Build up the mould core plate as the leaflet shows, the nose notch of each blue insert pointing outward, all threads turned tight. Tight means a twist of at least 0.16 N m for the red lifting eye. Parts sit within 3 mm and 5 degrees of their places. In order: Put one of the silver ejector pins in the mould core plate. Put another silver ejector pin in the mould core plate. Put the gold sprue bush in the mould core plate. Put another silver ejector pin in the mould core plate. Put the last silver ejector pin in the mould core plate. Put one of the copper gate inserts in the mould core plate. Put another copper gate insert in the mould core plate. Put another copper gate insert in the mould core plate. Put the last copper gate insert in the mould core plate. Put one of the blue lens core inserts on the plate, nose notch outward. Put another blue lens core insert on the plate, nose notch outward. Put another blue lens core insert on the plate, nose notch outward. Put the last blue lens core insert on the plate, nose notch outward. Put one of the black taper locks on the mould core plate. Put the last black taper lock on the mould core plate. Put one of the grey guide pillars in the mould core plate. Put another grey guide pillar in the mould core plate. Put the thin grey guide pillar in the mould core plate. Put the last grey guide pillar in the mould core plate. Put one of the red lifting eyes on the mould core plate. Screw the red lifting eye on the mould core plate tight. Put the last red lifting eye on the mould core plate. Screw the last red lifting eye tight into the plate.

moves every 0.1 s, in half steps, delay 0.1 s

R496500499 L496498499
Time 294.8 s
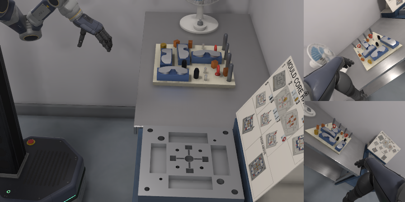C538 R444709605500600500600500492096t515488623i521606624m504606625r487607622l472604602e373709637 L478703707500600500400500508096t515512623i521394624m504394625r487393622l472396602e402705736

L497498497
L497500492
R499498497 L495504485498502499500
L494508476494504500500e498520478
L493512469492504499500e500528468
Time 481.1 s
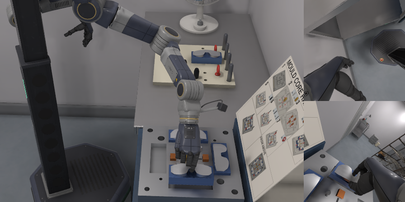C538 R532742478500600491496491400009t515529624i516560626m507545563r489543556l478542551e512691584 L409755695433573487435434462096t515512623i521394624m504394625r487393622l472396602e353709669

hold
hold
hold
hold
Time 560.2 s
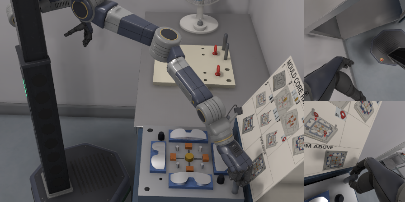C538 R566743466502600497568497427012t516532624i523560625m506559625r490543556l478542551e510676552 L408755695433573487435434463096t515512623i521394624m504394625r487393622l472396602e353709669

hold
R497500501t501510497i499494498m500495498
Rt500502500i500499500m500499500
Rt500499500i500501500m500501500
R497496503t500498500i500502500m500503500
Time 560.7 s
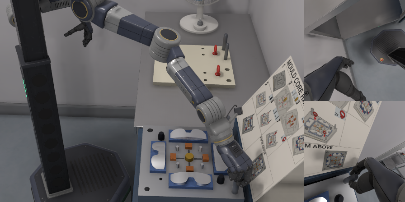C538 R566743466502600497568497427013t516532624i523560625m506559625r490543556l478542551e510676551 L408755695433573487435434463096t515512623i521394624m504394625r487393622l472396602e353709669

R497484503t500497500i500504500m500504500
R499466502t500495500i500506500m500507500r500500501l500500501
R498446506t500495500i500506500m500507500r500498504e516468515
R500436517500498500500r500499503l501498505
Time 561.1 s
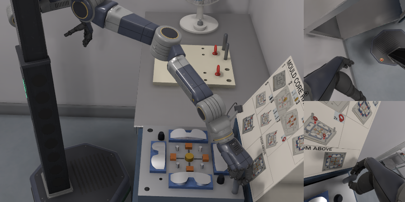C538 R566739466502600497568497427021t515528625i524564625m506564626r490543556l478542551e511674553 L409755695433573487435434463096t515512623i521394624m504394625r487393622l472396602e353709669

R503444551500492500500i500502500r500498506l500499503
R506460582500486500500i500501500r500499505l501497504
R507474600500482500500r500500504l501498503
R508484604499480502500r500500502e520484590
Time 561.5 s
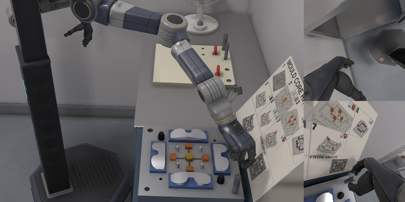C538 R567728476502600497572496431029t515525624i524568625m506569625r490540562l478540555e517668565 L408755695433573487435434462096t515512623i521394624m504394625r487393622l472396602e353709669

R509492605501480503500r500500502l500500502e512484589
R508494604502480501500e506492582
R508496604502480501500r500500502e499498584
R509496605500482500500l500501501e494494584
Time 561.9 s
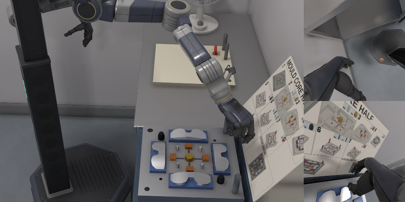C538 R570726499502600498582497443029t515525624i524569625m506569625r490540565l479538558e520665585 L409755695433573487435434463096t515512623i521394624m504394625r487393622l472396602e353709669

R509498605500482500500e489498580
R509498605501480503500e485498576
R508498604501480503500e482494572
R508500604502482501500e479494569
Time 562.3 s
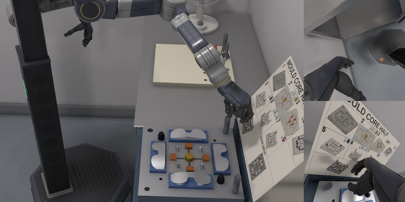C538 R572726523502600497589497455029t515525624i524569625m506569625r490541566l478539559e518665603 L408755695433573487435434463096t515512623i521394624m504394625r487393622l472396602e353709669

R508502603500482500500e472502571
R510502603500480500500e469502565
R510504603502480501500e470496559
R508504603502482501500
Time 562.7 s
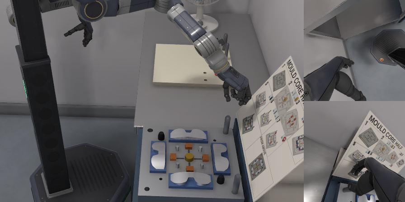C538 R575726546502600498595497469029t515525624i524569625m506569625r490541566l478539559e512664619 L408755695433573487435434463096t515512623i521394624m504394625r487393622l472396602e353709669

R508502603499482502500
R510502603499480502500e462498552
R508504603502480501500e465492544
R508504603502482501500e465498540
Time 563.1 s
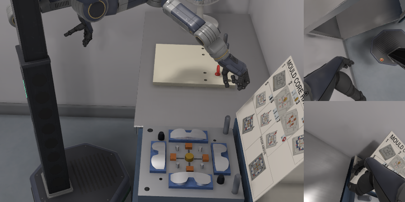C538 R577727569502600498599498483029t515525624i524569625m506569625r490541566l478539559e503664632 L408755695433573487435434463096t515512623i521394624m504394625r487393622l472396602e353709669

R510504603502482501500e463498539
R510504603500480500500e465500533
R510502603500480500500e467500530
R508502603500482500500e471500525
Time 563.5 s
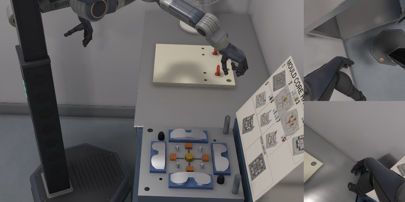C538 R579728593501600499600499498029t515525624i524569625m506569625r490541566l478539559e495664640 L408755695433573487435434463096t515512623i521394624m504394625r487393622l472396602e353709669

R508504603502482501500e469502524
R510504603502482501500e473502519
R511504601500480500500e480504513
R509504601500480500500e483504510
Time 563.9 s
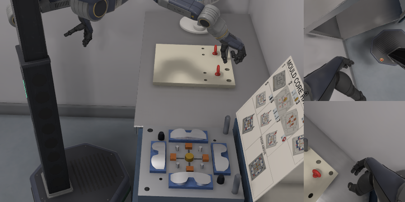C538 R581729616501600499599499512029t515525624i524569625m506569625r490541566l478539559e488664645 L408755695433573487435434463096t515512623i521394624m504394625r487393622l472396602e353709669

R508504603502482501500e488502508
R510504603502482501500e494504504
R511504601500480500500e496508500
R509506601501480498500e503508497
